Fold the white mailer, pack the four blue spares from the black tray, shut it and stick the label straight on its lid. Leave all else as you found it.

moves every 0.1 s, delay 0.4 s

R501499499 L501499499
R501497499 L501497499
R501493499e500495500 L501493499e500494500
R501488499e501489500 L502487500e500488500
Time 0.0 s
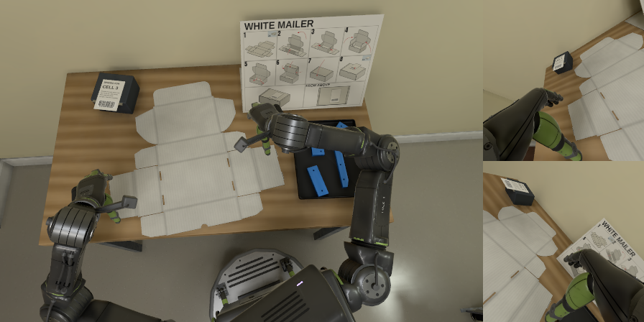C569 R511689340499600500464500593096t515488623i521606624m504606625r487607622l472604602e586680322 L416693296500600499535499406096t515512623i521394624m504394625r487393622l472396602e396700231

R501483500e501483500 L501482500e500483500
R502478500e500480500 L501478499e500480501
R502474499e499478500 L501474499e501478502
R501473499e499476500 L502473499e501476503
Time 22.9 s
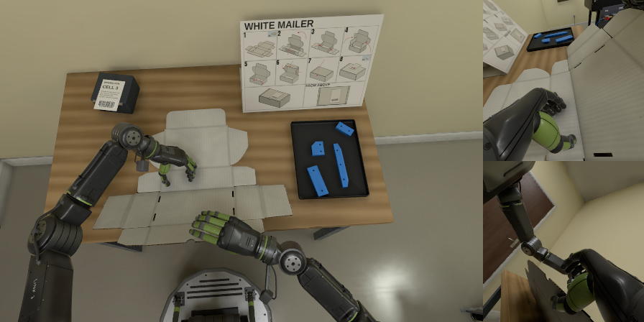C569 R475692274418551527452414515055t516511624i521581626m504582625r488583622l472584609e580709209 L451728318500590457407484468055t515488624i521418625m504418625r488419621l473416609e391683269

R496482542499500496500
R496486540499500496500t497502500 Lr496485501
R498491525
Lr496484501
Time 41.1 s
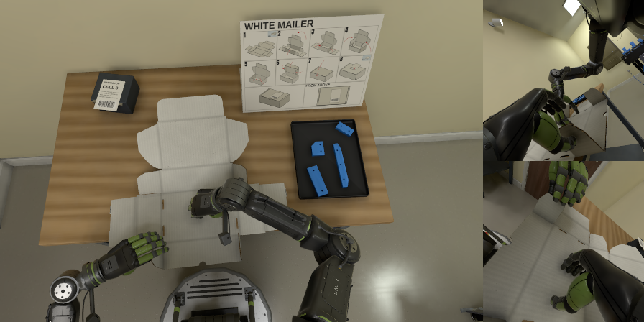C569 R477729291516599499402516507056t515512625i521582626m504583626r488583622l472584609e559698263 L445715263568565533441576472057t514490624i521418626m504418625r487417622l473416609e390721171

Ri500509500 L517518502499500503500
Rm500499500 L510513502499500502500
Lt501501501
Ri500508500
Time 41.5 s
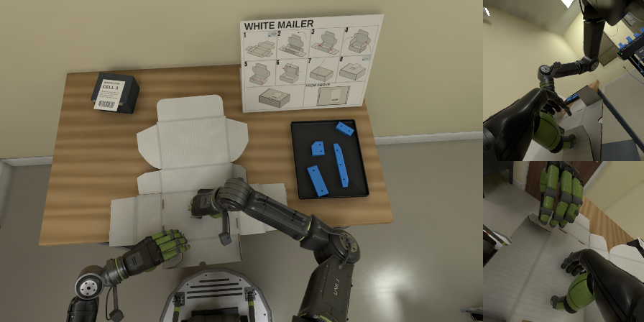C569 R477729291516599499401516507056t515512625i521584625m504583625r488583622l472584609e559698263 L458720264564570531437571470054t515487624i521418626m504418625r487417622l473416609e393724175

L500501500t501503501
Ri500507501 Lt501504500
Lt501505500
hold
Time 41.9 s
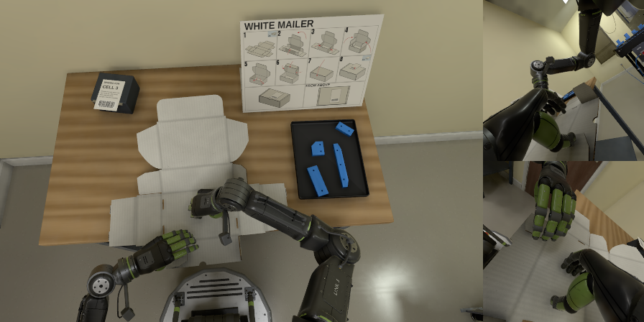C569 R477729291516599499401516507056t515512625i521584625m504582625r488583622l472584609e559698263 L461724265563572530435570469052t515485624i521418626m504418625r487417622l473416609e396725176

Ri500507500 Lt501506500
Ri500506500
Lt501506500
Lt501507500
Ri500505500
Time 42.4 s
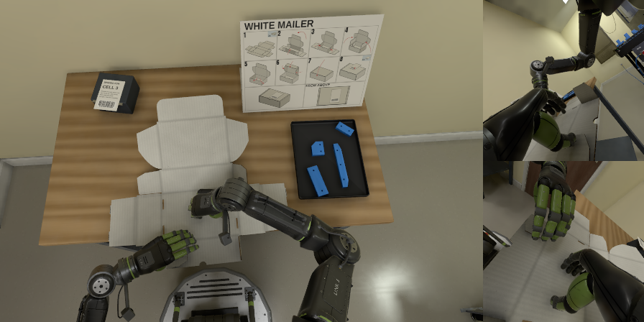C569 R477729291515599499401515507056t515512625i521583626m504582625r488583622l472584609e559698263 L461724265563572530435570469053t515486625i521418626m504418625r487417622l473416609e396725176

hold
Lt500507499
hold
Ri500504500 L492493500501500499500t500507500e499499498
L479479498502500497500e491497497
L468472496502500495500
L462476495502500494500t500501500
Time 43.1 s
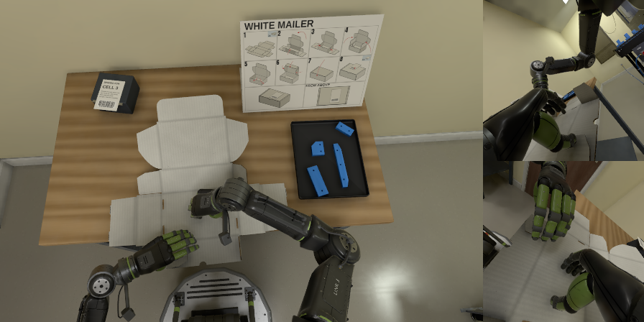C569 R476729291515599499401515507056t515512625i521583625m504582625r488583622l472584609e559698263 L462724265563572530435570469054t515487624i521418626m504418625r487417622l473416609e396725176

Ri500503501 L465483487503498493500t500496500
L479492473504496492500t500495500
Ri499504501m501501500 L496499464505494491500
L511504462506491491500e538471441
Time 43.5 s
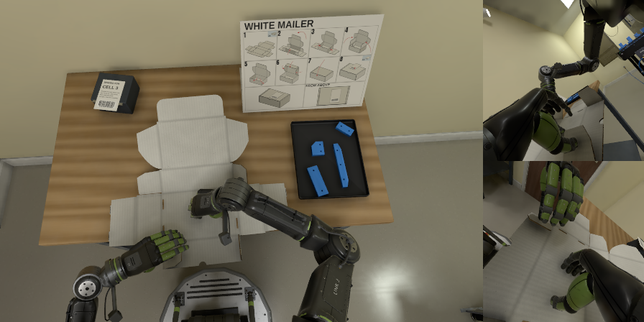C569 R476729291515599499401515507056t515512625i521583625m504581625r488583622l472584609e559698263 L454717264565569532438573470061t515494624i521418626m504418625r487417622l473416609e393723175

L524511471506489492500e535468449
L534519484505487493500t500499500e530474465
L539526496504486494500e527484480
Ri501503500m499500500 L539529502503485495500e528493491
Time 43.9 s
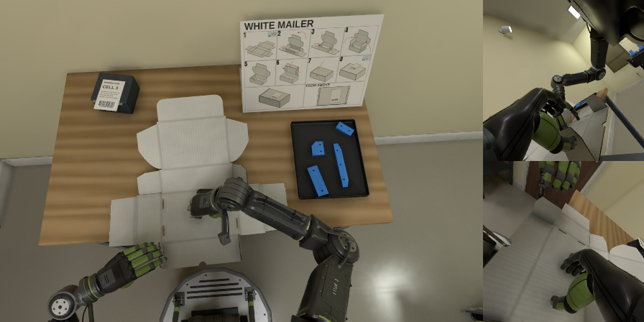C569 R476729291515599499401515507055t515512625i521582625m504582625r488583622l472584609e559698263 L444712254571558540449581472057t515490624i521418626m504418625r487417622l473416609e395716158

L536530507503486496500e528500499
Ri501503500 L530532511504487497500e525508507
Ri501502500 L520526511503491498500e518509509
L508512506501496500500e507505505
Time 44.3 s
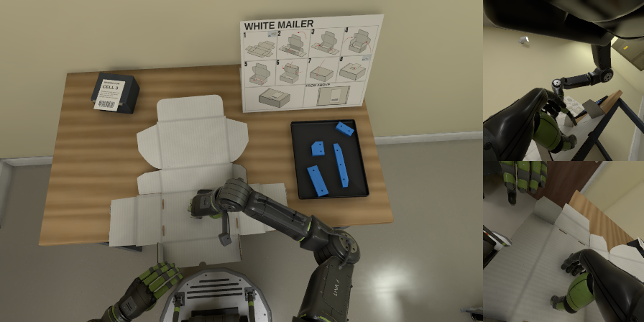C569 R476729291515599499401515507056t515512625i520583626m505582625r488583622l472584609e559698263 L457720246567547558464588470056t515489624i521418626m504418625r487417622l473416609e410705142

hold
Ri500501501
hold
Ri500501501
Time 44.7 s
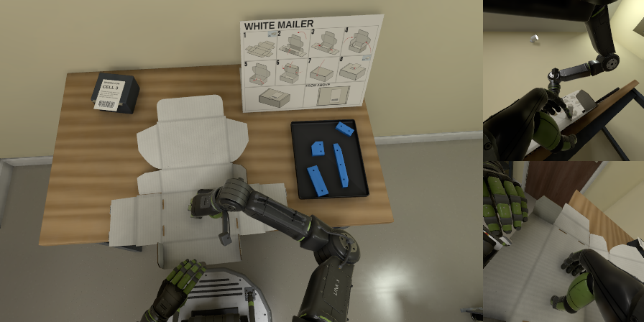C569 R476729291515599499401515507056t515512625i521583625m504582625r488583622l472584609e559698263 L470732250557540571475591468055t515489624i521418626m504418625r487417622l473416609e421707143

hold
L499501501
hold
Ri500501500
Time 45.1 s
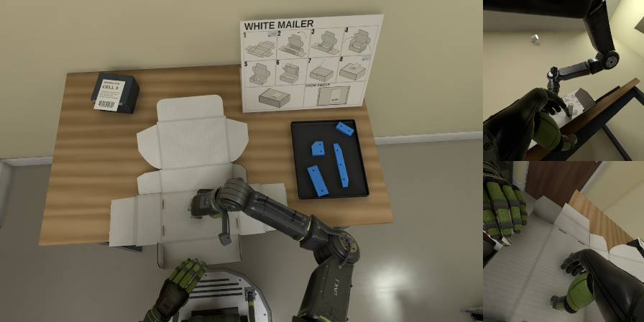C569 R476729291515599499401515507056t515512625i521583626m504582625r488583622l472584609e559698263 L471733250556541572475591468055t515489624i521418626m504418625r487417622l473416609e421707144

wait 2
R502508500i500500501 L501498516e489511511
R502510500 L503496528e484521521
Ri501500501 L503491526e486518519
L502485519499501501500
L500478512498503502500e470508513
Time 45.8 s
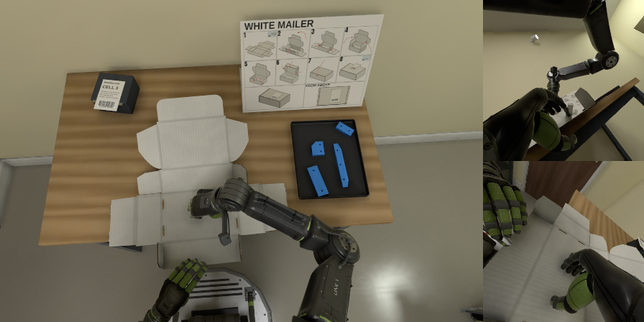C569 R476729291515599499401515507056t515512625i521583625m504582625r488583622l472584609e559698263 L470733250556541572474591468055t515489624i521418626m504418625r487417622l473416609e421707144

L498474508497504502500e458507516
L497473510497505502500e447508528
Ri500502500 L496474514497506503500t497497500
L495476518496507504500t496495500
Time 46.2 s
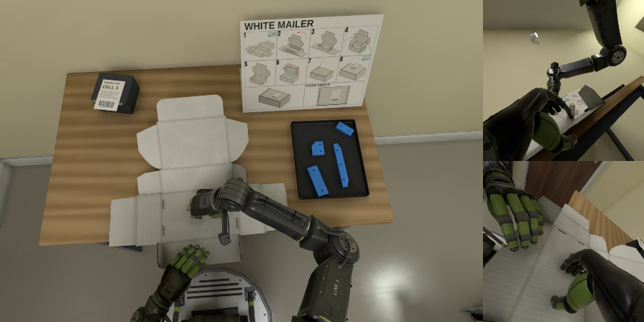C569 R476729291515599499401515507055t515512625i521581625m504582625r488583622l472584609e558698263 L472729260557541571474591468056t515489624i521418626m504418625r487417622l473416609e414715152

L494479522496506504500t495493500
L493484526497506504500t494492500
L492489527497506504500t493491500
Ri500503501m501501501 L494494519t492491499
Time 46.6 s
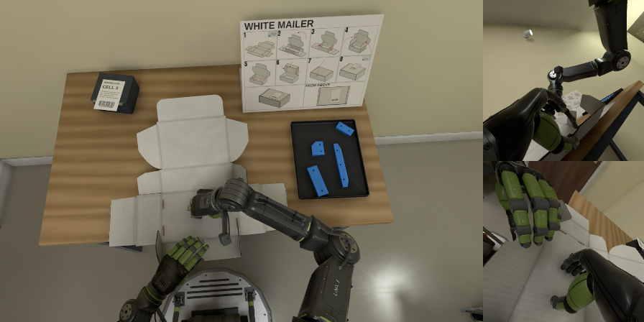C569 R476729291514599499401514508055t515512625i521581625m504582625r488583622l472584609e558698263 L471719263560547565468588466060t518493624i521418626m504418625r487417622l473416609e391718164

L497498509500501502500t491492499
Lt491493499
hold
Ri500504501 Lt492495499
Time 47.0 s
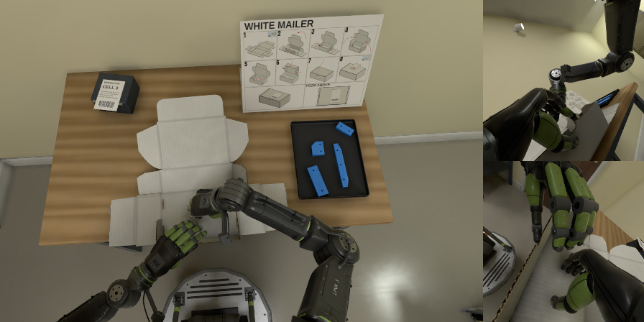C569 R476729291515599499401515507054t515512625i521581625m504581625r488583622l472584609e559698263 L469713272564554555460584464058t519491625i521418626m504418625r487417622l473416609e364712199

L499500501
L498502486501502500500t492496499
L497503469501505500500
L492499463500509502500t496499499
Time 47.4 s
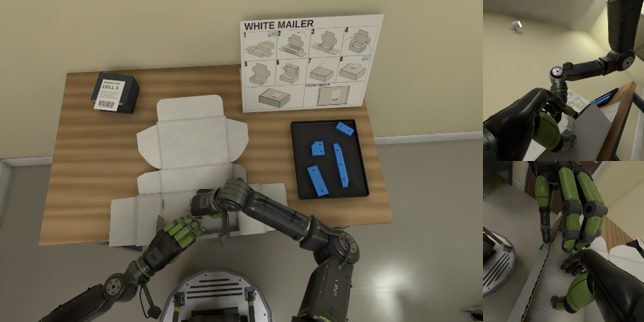C569 R476729291515599499401515507054t515512625i521581625m504581625r488583622l472584609e559698263 L469712274563555554459583464054t516487625i521418626m504418625r487417622l473416609e362710202

Ri500505501 L485494467498513504500t498500500
Rm500502500 L474491475497512504500t501501500
L465491482498508503500t504503501e482467467
Ri500505500m499502500 L461491486499505502500t505504501e488468461
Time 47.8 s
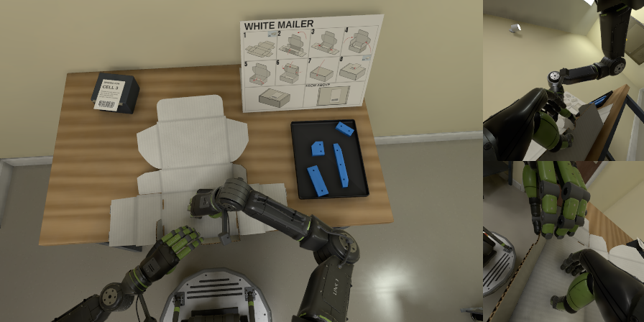C569 R476729291514599499401515507054t515512625i521581626m504581625r488583622l472584609e559698263 L467713265566555552457584466051t510484624i521418626m504418625r487417622l473416609e362710194

Ri500506500m499501500 L459491490499503501500t504503500
Ri500506500 L458492496499502501500e501476464
Ri500506500 L457493503500502502500e508488470
L459496513500502502500e509502484
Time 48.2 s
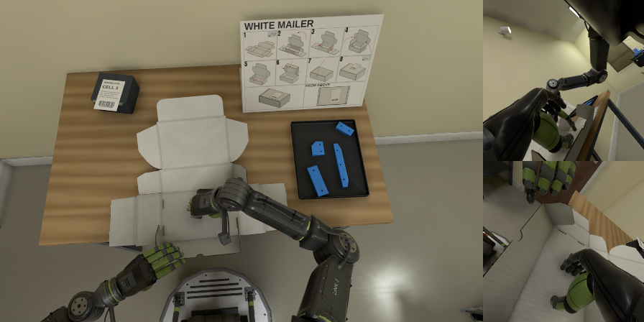C569 R476729291514599499401514507055t515512625i521580626m504582625r488583622l472584609e559698263 L455709254570560540448580471053t511486624i521418626m504418625r487417622l473416609e352696183

Ri500506500m500499500 L463499523500503502500e501507506
L467501534500503502500e493508525
Ri500506501 L471503543500503502500e493514536
L476505547501503502500e495516543
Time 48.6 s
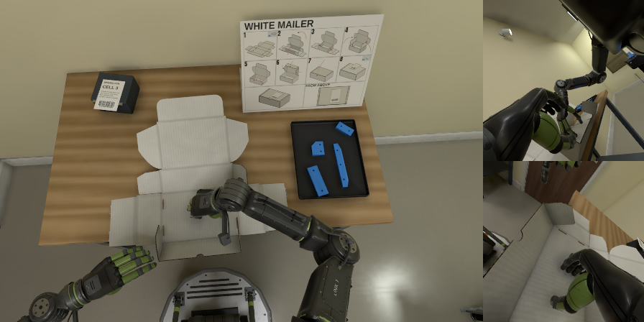C569 R476729291515599499401515507055t515512625i521581625m504583625r488583622l472584609e559698263 L436706253570561537445579472055t514488624i521418626m504418625r487417622l473416609e352686168

Ri500507501m500499501 L480506548501503502500
L484507549502502502500
L487507550502501502500
Ri501508500 L491508550502501502500
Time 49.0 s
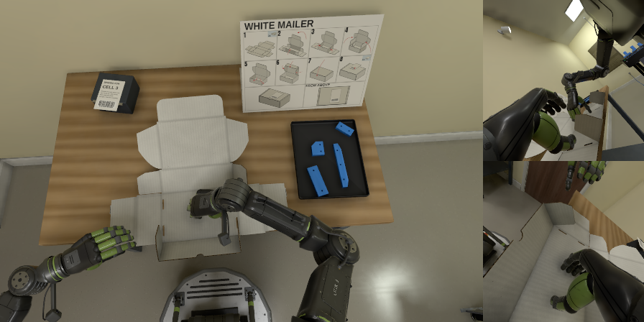C569 R476729291515599499401515507055t515512625i521581625m504582625r488583622l472584609e559698263 L423707268570563534442578476055t514488624i521418626m504418625r487417622l473416609e351691176

L494509551e512514547
L496510551502500501500e515512547
Ri500509501 L496511549e518511546
L499515546e521509543
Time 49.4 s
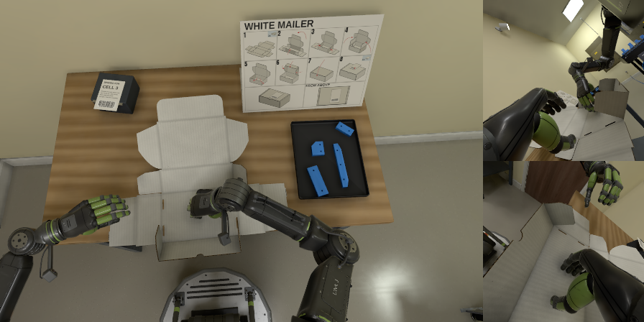C569 R476729291515599499401515507054t515512625i521580625m504582625r488583622l472584609e559698263 L416711289570564533439577480055t514488624i521418626m504418625r487417622l473416609e351697197

L502518541501499500500e522506539
Ri500510500 L503514528
L502507512
R504510499
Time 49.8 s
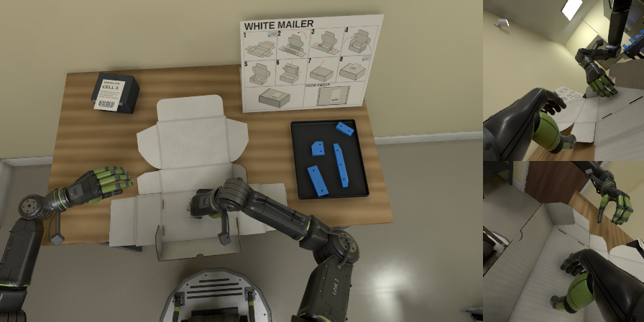C569 R476729291515599499401515507054t515512625i521580625m504582625r488583622l472584609e559698263 L414716311569564533438577482055t514488624i521418626m504418625r487417622l473416609e358703218

hold
hold
L500499500
hold
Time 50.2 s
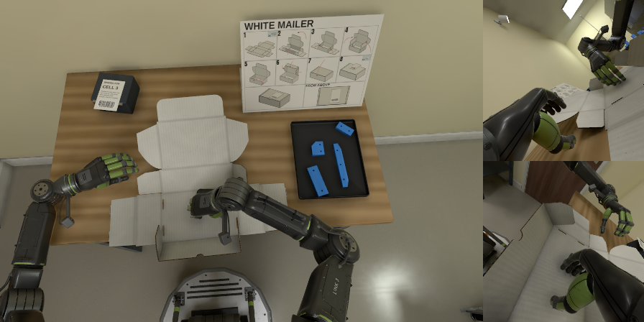C569 R476729292515599499401515507055t515512625i521581625m504582625r488583622l472584609e559698263 L415722320569563534438577482055t514488624i521418626m504418625r487417622l473416609e365705230

Ri499510500
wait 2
R504509499m500499500 L509506502
R504508499 L517513505
Ri500510500 L522511506
R503508499500500497500i500510500 L524503503
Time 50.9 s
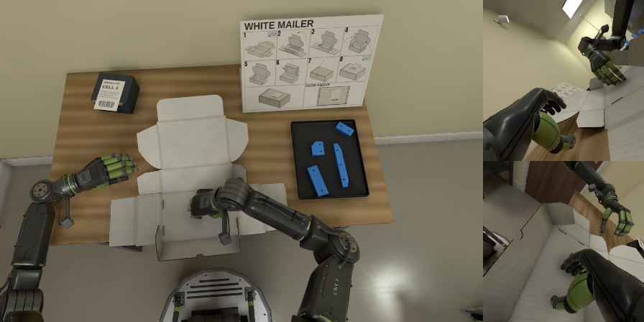C569 R476729291515599499401515507055t515512625i521581625m504582625r488583622l472584609e559698263 L415721320569564534438577482055t514488624i521418626m504418625r487417622l473416609e365705229

L523493496500500501500
L520486489
L517477486t501500501
Rm500501500 L519473486500500501500e487494492
